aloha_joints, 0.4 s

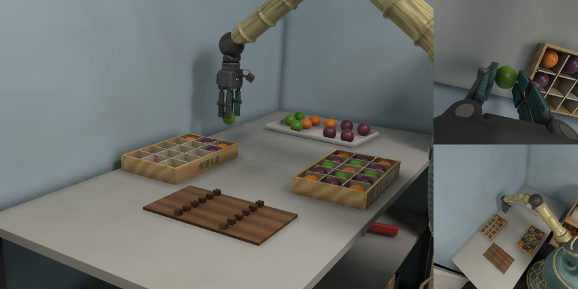R joints 133 12 -11 80 0 -52 -1, 850 -448 912, 0 -1 -100, 25 97 0, 40. Torso joints 543. Base. Camera 255 1309 1321, 33 -90 -28, -94 -35 3
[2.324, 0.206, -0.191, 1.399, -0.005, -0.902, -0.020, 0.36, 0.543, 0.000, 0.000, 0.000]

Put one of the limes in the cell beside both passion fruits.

[2.294, 0.100, -0.127, 1.368, 0.035, -0.917, 0.062, 0.33, 0.543, 0.000, 0.000, 0.000]
